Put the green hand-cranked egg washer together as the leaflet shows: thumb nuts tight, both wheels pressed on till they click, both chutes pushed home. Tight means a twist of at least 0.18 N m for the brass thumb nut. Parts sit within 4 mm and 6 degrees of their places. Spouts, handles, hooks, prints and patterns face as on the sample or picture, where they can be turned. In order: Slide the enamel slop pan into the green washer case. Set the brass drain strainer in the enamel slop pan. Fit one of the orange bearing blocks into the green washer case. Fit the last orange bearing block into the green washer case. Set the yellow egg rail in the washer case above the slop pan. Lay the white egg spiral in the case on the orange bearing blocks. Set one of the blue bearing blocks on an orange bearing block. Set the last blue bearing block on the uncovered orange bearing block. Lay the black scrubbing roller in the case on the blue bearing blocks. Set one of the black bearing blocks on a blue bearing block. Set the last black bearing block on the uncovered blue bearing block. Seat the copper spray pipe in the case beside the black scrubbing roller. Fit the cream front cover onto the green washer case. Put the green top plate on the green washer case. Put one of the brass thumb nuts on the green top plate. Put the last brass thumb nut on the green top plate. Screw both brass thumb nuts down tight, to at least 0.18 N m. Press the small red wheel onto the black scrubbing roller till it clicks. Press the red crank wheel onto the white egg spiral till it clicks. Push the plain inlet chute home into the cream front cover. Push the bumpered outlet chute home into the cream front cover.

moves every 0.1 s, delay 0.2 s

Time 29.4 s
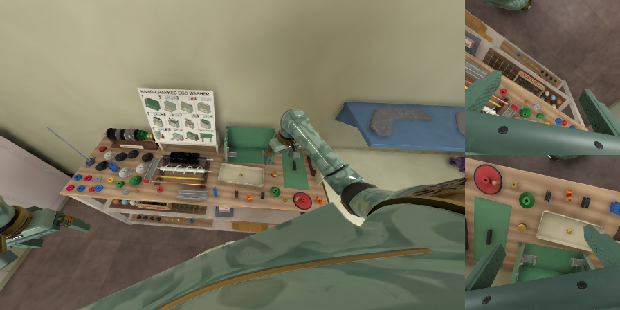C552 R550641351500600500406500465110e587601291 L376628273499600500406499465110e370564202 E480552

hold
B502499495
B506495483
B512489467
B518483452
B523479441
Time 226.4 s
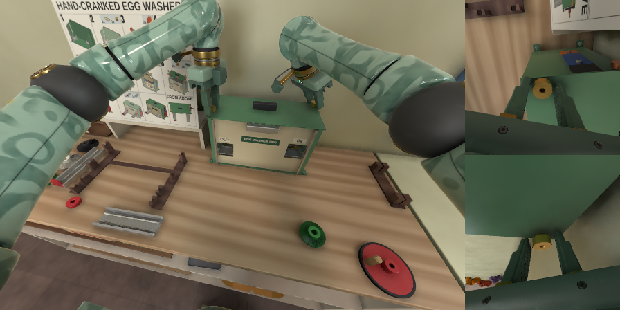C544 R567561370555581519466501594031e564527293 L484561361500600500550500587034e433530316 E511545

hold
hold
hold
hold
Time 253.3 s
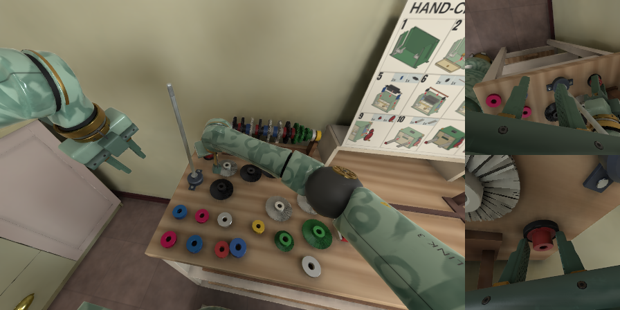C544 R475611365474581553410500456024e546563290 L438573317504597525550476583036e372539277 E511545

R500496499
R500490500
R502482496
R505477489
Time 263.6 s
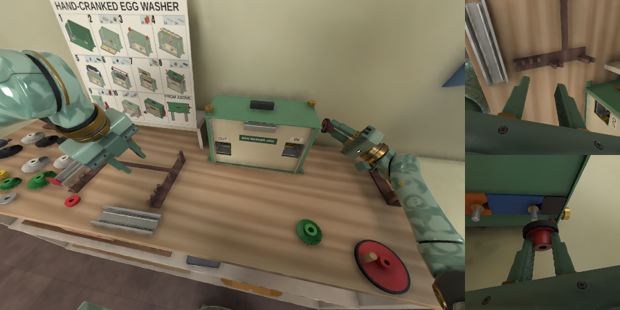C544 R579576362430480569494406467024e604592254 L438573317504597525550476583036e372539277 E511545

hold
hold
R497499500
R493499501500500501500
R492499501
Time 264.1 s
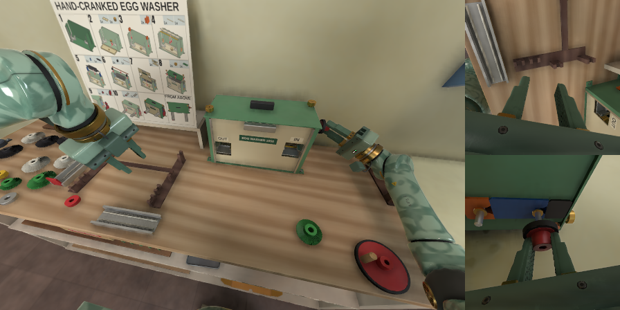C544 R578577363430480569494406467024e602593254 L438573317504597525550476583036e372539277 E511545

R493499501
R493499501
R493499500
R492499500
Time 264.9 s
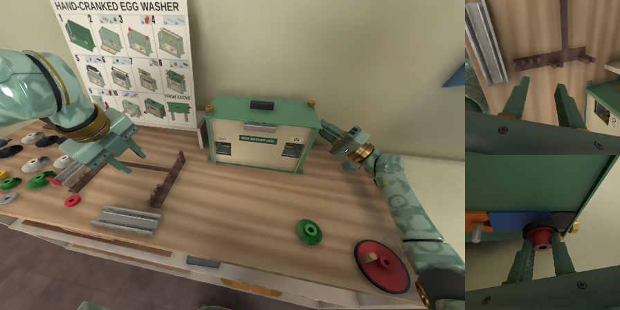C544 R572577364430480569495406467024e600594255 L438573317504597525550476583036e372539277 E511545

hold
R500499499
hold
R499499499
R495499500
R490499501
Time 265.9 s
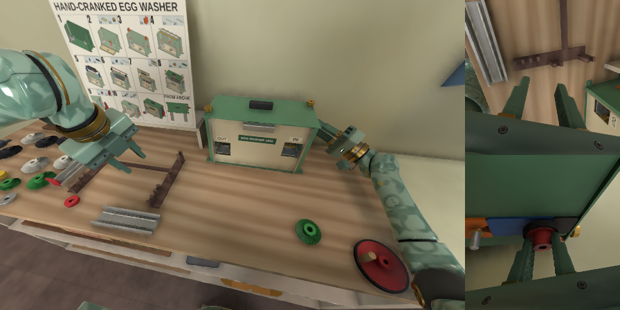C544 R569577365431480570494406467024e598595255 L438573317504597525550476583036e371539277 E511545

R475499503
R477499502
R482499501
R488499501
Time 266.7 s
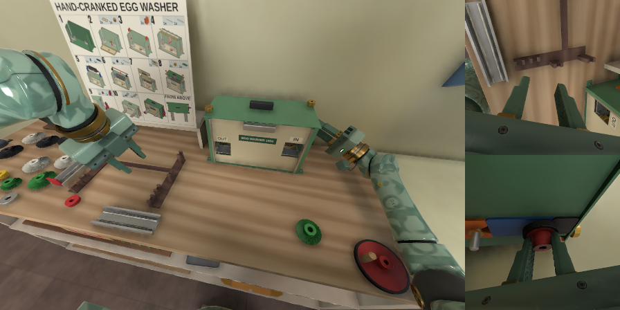C544 R569577365432479570494406467024e598596255 L438573317504597525550476583036e371539277 E511545

R505499498
hold
R502499499
hold
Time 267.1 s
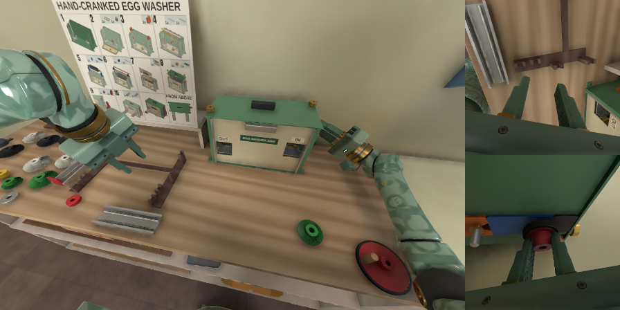C544 R571577364430480569494406467024e599595255 L438573317504597525550476583036e372539277 E511545

R503499498500500500513
hold
hold
hold
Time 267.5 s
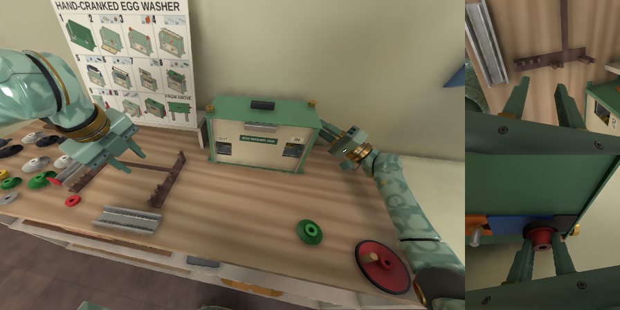C544 R572576364430480569494406467037e599595255 L438573317504597525550476583036e372539277 E511545

R500500499
R505501495
R510502490
R513504483498499500500
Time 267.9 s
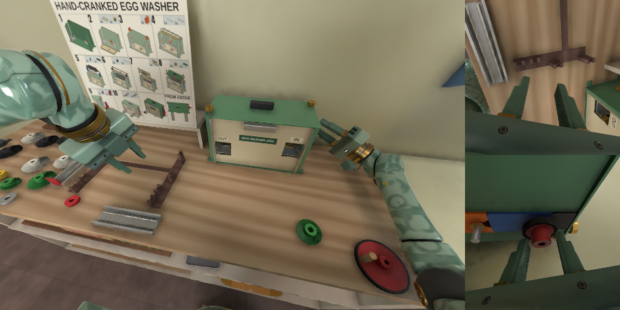C544 R572577364430480569494406467037e600595255 L438573317504597525550476583036e372539277 E511545

R513506478494498500515
R510506475489497499500
R505506474485495499500
R502506472483495499500e531482475
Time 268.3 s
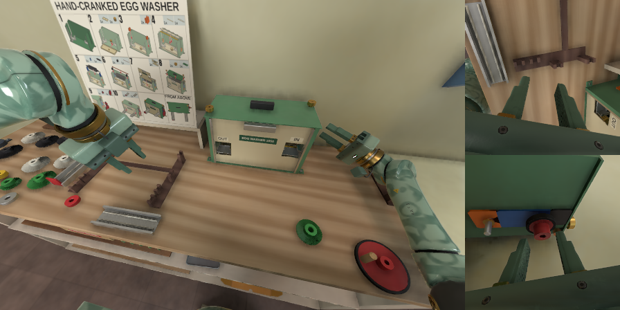C544 R577579358429483569495405471051e604595249 L438573317504597525550476583036e372539277 E511545

R501507471482495499500
R502507471482495499500
R502507472482494499500
R502506471482494498500
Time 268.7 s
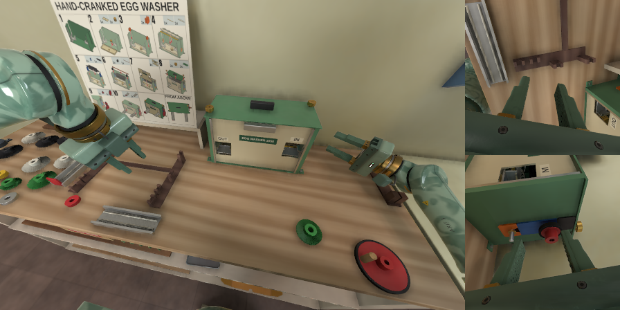C544 R579582346425500566494400494052e616589238 L438573317504597525550476583036e372539277 E511545

R502506471482495498500
R502506470482496498500
R502506470482496498500
R503506470482496498500
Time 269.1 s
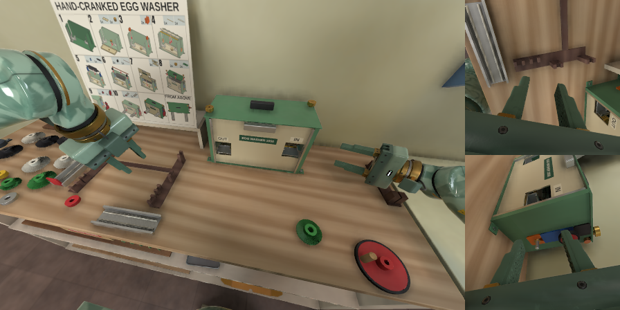C544 R580585334421519558492403521052e626579230 L438573317504597525550476583036e372539277 E511545

R503506470482497497500
R503506470482498497500
R503507469481498496500
R504506469481499496500
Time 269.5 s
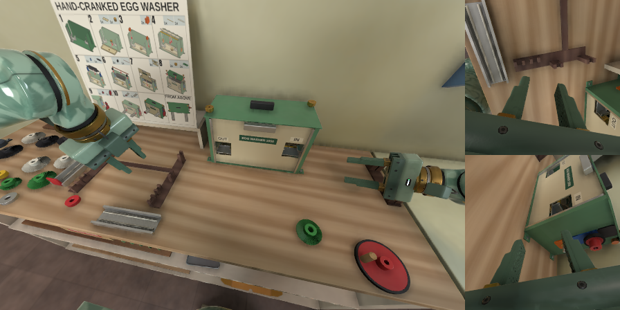C544 R581588321419536547487412545052e632568223 L438573317504597525550476583036e372539277 E511545

R504506470482499496500
R504506469482500495500
R504506469482500494500
R504506469482501494500
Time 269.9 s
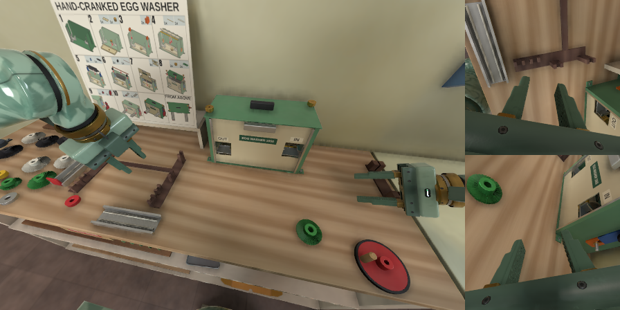C544 R583591308421552534482428567052e635557218 L438573317504597525550476583036e372539277 E511545

R504505470483501494500
R504505470483501493500
R504505470482502493500
R504506470482502493500
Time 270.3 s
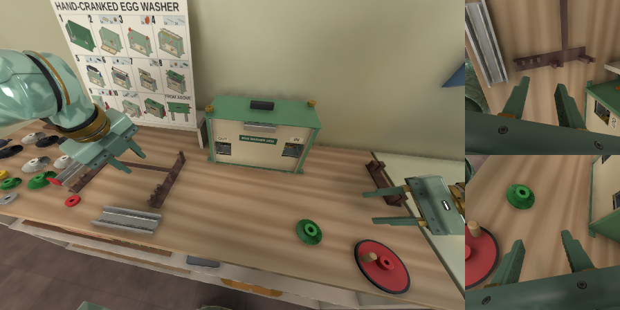C544 R584593295427565520478450584052e637549213 L438573317504597525550476583036e372539277 E511545

R504505470483502493500
R504504472484502493500
R504504474485502494500
R503503477487501495500
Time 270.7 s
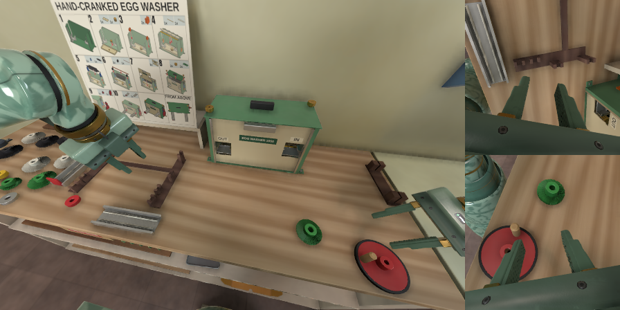C544 R586596283435576504477475594052e637544210 L438573317504597525550476583036e372539277 E511545

R502502481490501496500
R501501487493500497500
R501501492495500498500
R501501496
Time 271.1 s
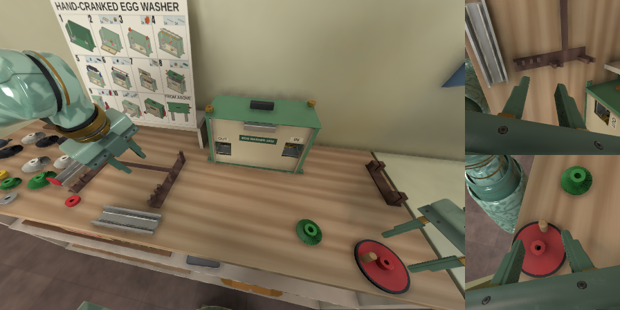C544 R588597273441580491478495598052e637541208 L438573317504597525550476583036e372539277 E511545

hold
hold
hold
R499506500500502500500
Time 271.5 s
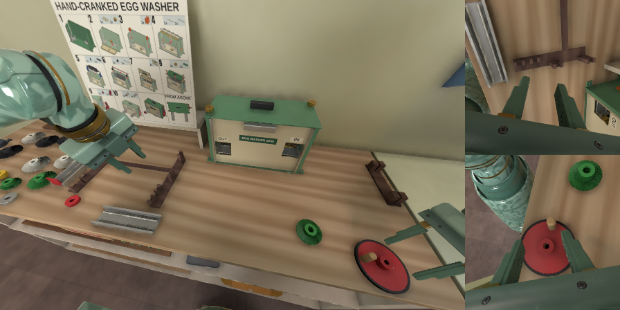C544 R588598271443581487478500598052e637541208 L438573317504597525550476583036e372539277 E511545

R499513500500504500500
R499518499500504500500
R500521499500503500500
R500520500
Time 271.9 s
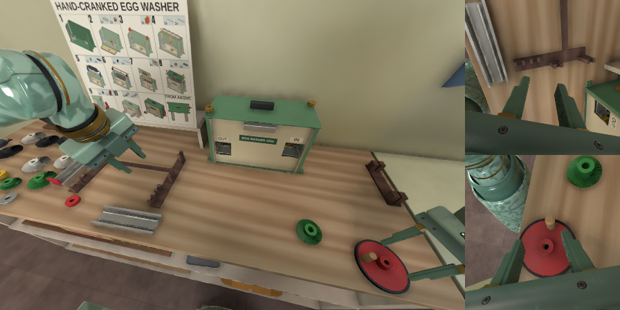C544 R588601271442581489482500598052e637541208 L438573317504597525550476583036e372539277 E511545

R500516500
R500512500
R500509499
hold
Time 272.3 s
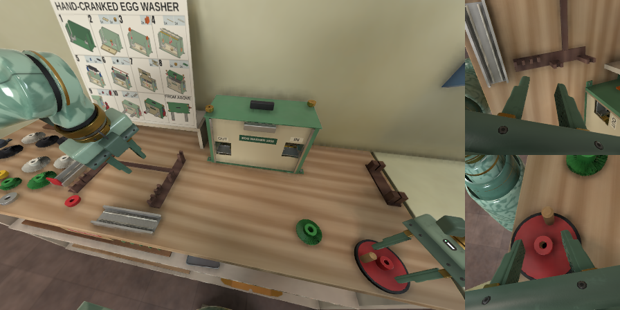C544 R588609271442581490484500599052e637543209 L438573317504597525550476583036e372539277 E511545

R500501500
hold
hold
R500499500500500500460
R500499499500500500460
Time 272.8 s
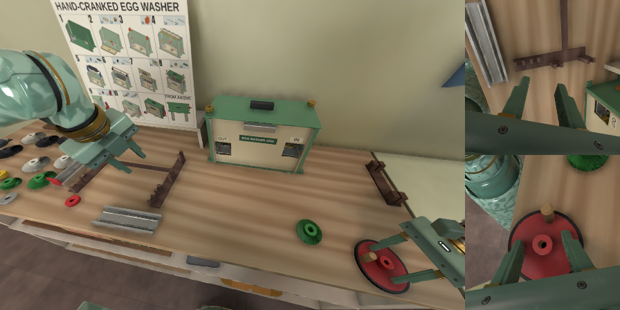C544 R588611271442581490484500599052e637544209 L438573317504597525550476583036e372539277 E511545

R500500499500500500466
hold
R500499500 L499500499500500500540
R500493500 L497503497499499499540
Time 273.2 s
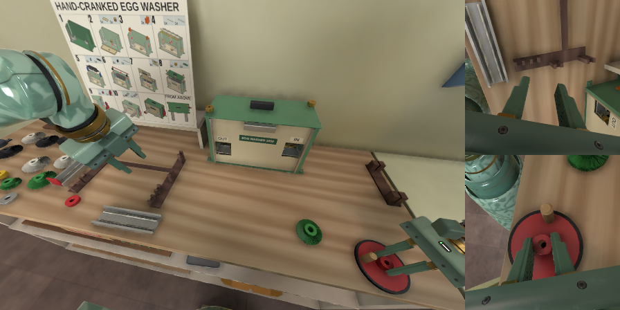C544 R588611271442581490484500599024e637544209 L438573317504597525550476583036e372539277 E511545

R500486501 L493507495497497497521
R499480504503497500500 L487511491495496495500
R499479508506494501500 L483515488493495493500
R500485512510491502500 L479519485491493491500
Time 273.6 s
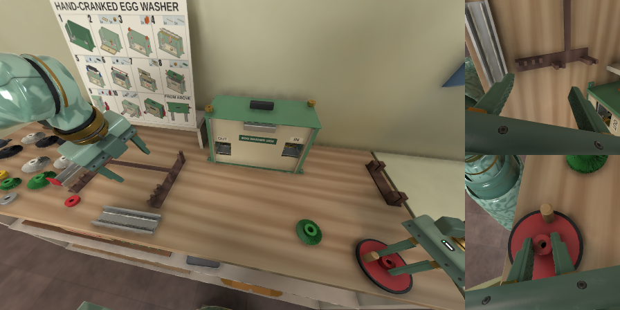C544 R588608271442581490484501599024e637543209 L437575316505597523548477585078e370540275 E511545

R501491515512489502500 L476523484490492489500
R501494517513488502500 L475525482489491488500
R501495518514487502500 L474525481489491488500
R501495518514487501500 L474524482489491489500
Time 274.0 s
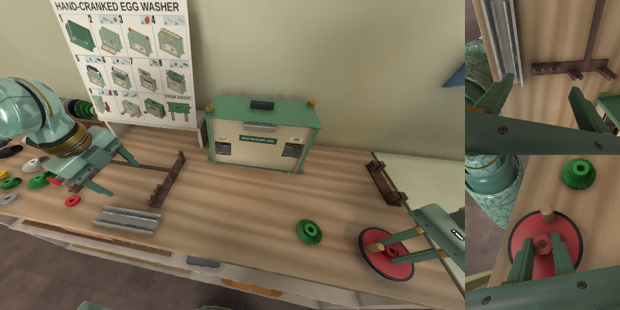C544 R588602276441581493472487595024e637544210 L429583311516598512537483591078e364538258 E511545

R501495518513488501500 L476522484490492490500
R500495518513487502500 L480518486491493492500
R500495518514487502500 L484514489493495493500
R500495518514487502500 L489510492495496495500e500501491
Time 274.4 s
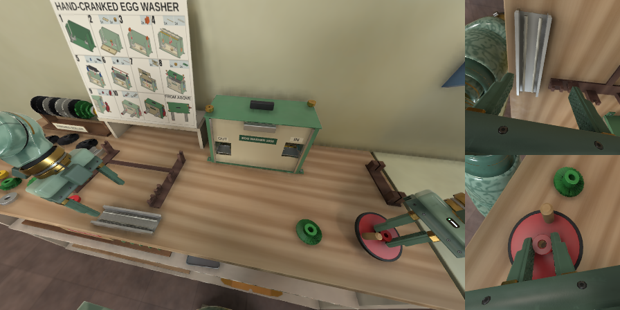C544 R588601284441580498455469584024e637550214 L418594303532595499522493597078e362534243 E511545

R500494518514488502500 L492507494497498497500
R500494518514488501500 L496503497498499499500
R500494518514487501500
R500495518514487501500
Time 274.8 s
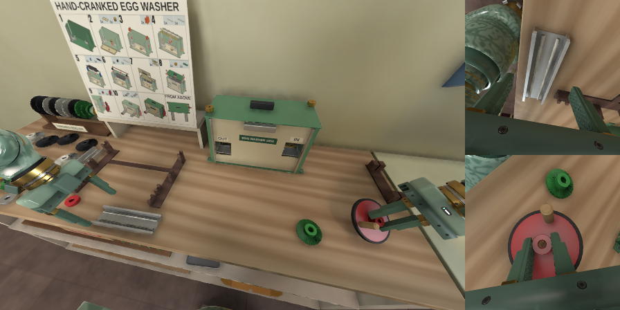C544 R588599291438578503442452565024e636555219 L413598299540592494516499599078e362534238 E511545

R500496518514488501500e497509512
R500496517514488501500
R500496517514488501500
R500496518514488501500
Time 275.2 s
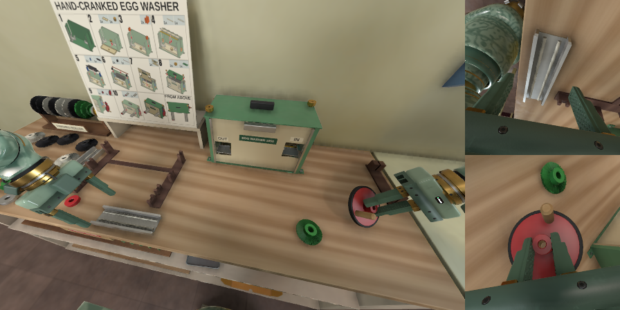C544 R588597299436577507432440542024e634560224 L412599299540592493516500599078e362533238 E511545

R500496518514488500500
R499496518515488500500
R499497518515488500500
R499498518515488500500
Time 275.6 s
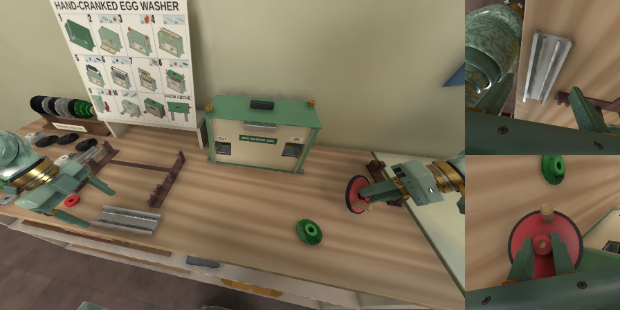C544 R588596307434574510428433516024e632565230 L412598299540592493516500599078e362533238 E511545

R499498518515488499500
R499498518515489499500
R498498518515489499500
R498498518515489499500
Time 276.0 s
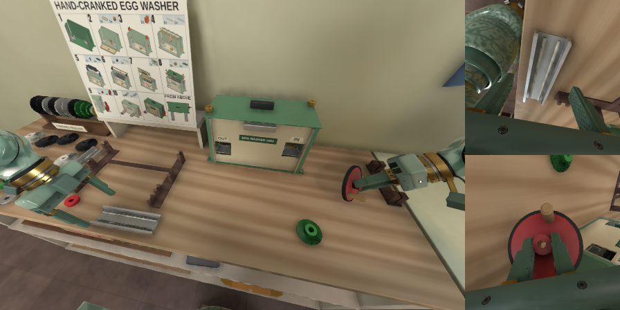C544 R588595315432572514427433487024e628570236 L412598299540592493516500599078e362533238 E511545

R498499518515489498500
R498499518516489498500
R499498518516489498500
R499498518515490498500
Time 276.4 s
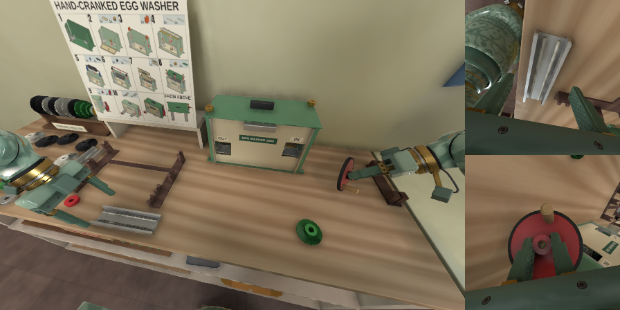C544 R587595323430570518430440461024e624574243 L413598299540592493516500599078e362533238 E511545

R498499518515490498500
R498499517516490498500
R498499518516490498500
R498498518515490497500
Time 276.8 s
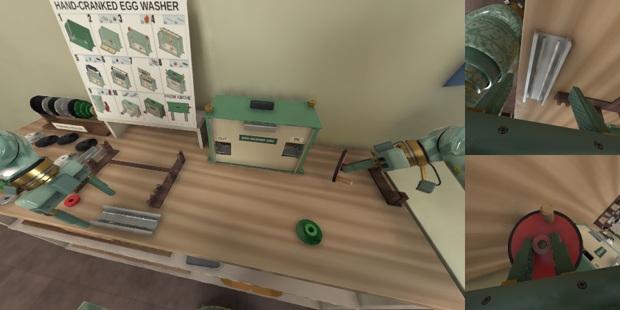C544 R586595331429567522437454438024e620577249 L413598299540592493516500599078e362533238 E511545

R498498518515490497500
R499498518516490497500
R499499518516490497500
R498499518516490496500
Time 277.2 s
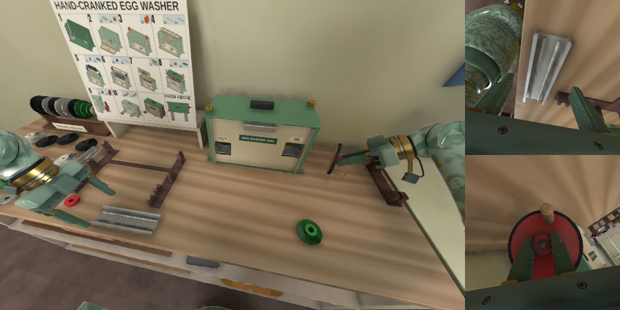C544 R586595339428564526446473420024e615578255 L413598299540592493516500599078e362533238 E511545

R498499517516491496500
R499498517516491497500
R499498518516491497500
R498498518516491496500
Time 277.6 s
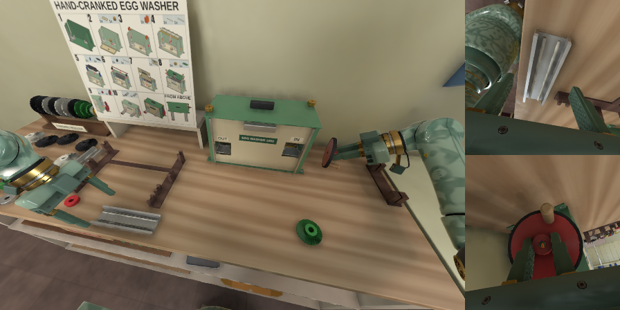C544 R585595347427562530459495409024e609579262 L413598299540592493516500599078e362533238 E511545

R498499518516491496500
R498499517516491496500
R496499516514492497500
R491502514512494497500
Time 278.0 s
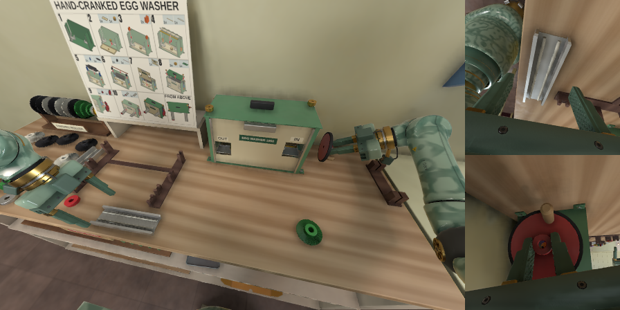C544 R584595355426558534472519406024e604577268 L413598299540592493516500599078e362533238 E511545

R486504511509496498500
R486505507505497499500
R489504503
R494502501
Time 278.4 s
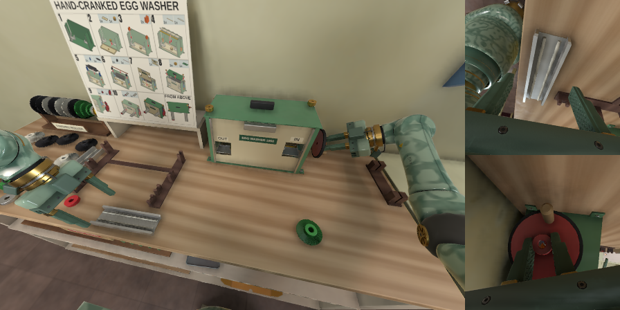C544 R581597361425555536483536408024e599575273 L413598299540592493516500599078e362533238 E511545

hold
hold
hold
hold
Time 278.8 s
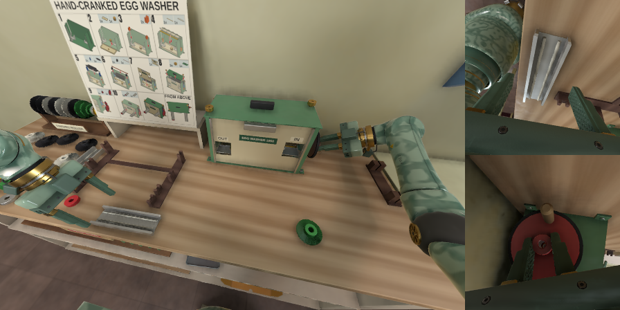C544 R578598362425555536484538409024e597576274 L413598299540592493516500599078e362533238 E511545

R497498499501500501500 L500506499
R494498499 L500513499
R493498499 L500519500
R493498500500500501500 L500522500
R493498501 L500520499
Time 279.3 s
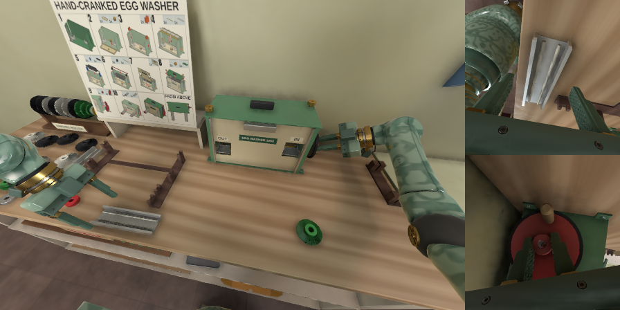C544 R576598362424554536484538409024e597577273 L413602299540592493516500599078e362534238 E511545

R493498501 L500516499
R494498500 L499512499
R494498500 L499509499
R493498501
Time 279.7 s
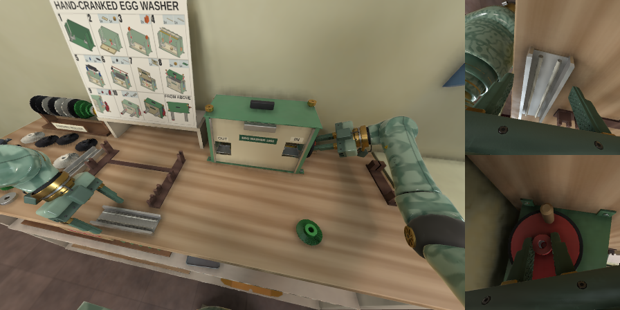C544 R573598363424554536484538409024e596578274 L413610299540591493516500599078e362535241 E511545

R493498501 L500501499
hold
hold
L500499500
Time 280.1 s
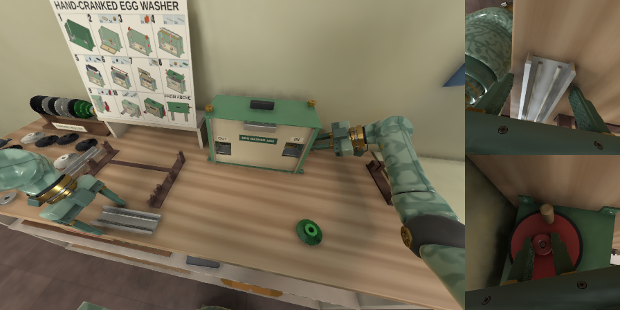C544 R571598363424554536484538409024e595578274 L413612299540592493516500599078e362535242 E511545

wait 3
R495498500
R490498501
R486499501
R482499502
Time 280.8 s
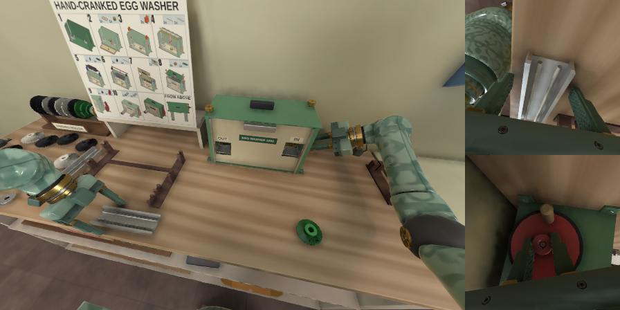C544 R570598363425555536484538409024e594579274 L413612299540592493516500599078e362535242 E511545

R480498503
R477499503
R477499503
R478499503
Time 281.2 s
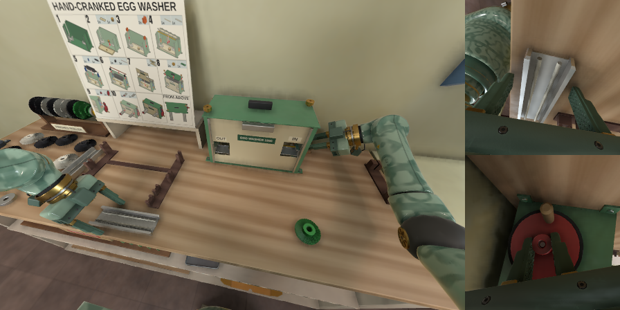C544 R568598364425555537484538409024e593579274 L412612299539592493516500599078e361535242 E511545

R483499502
R489499501
R494499501
R499499500
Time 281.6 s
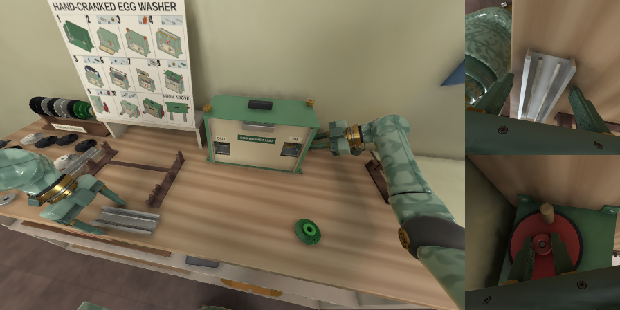C544 R568598364425555537483538409024e593579274 L412612299539592493516500599078e361535242 E511545

R503499499
R506499498
R507499498
hold
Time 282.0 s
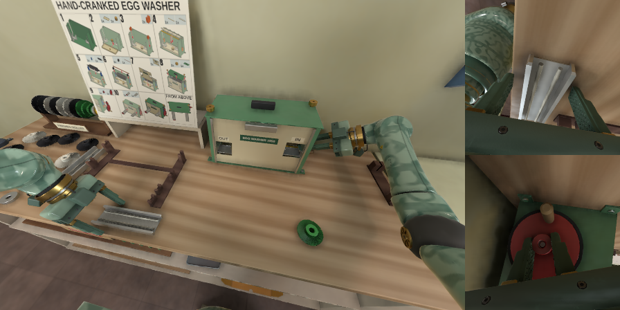C544 R571598363424554536484538409024e595579274 L413612299540592493516500599078e362535242 E511545

hold
R503499499500500500513 L501499499500500500460
R504499498 L501499499500500500460
L500499499500500500460
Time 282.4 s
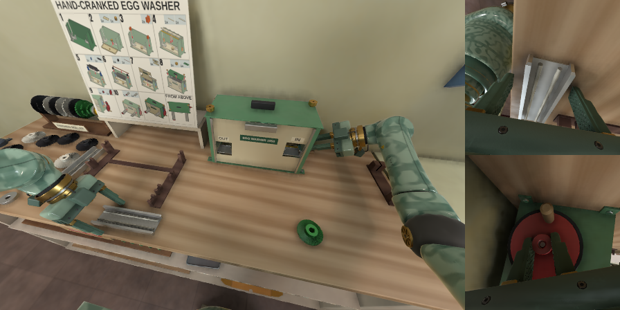C544 R571598363424554536484538409026e595578274 L413612299540592493516500599078e362535242 E511545

hold
hold
L500500500500500500460
R501499499 L500499500500500500490
